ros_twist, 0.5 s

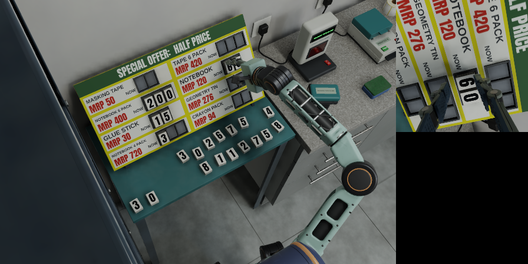R 697 -98 196, 73 14 -67, 66 12 74, 50. Base. Camera -84 331 1334, 45 -17 -87, -33 -94 2

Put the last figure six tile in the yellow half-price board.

twist: {linear: {x: -0.181, y: 0.115, z: -0.128}, angular: {x: -0.21, y: 0.93, z: 0.07}}
gripper: {position: 0.050}
cmd_vel: {linear: {x: 0.000, y: 0.000}, angular: {z: 0.000}}
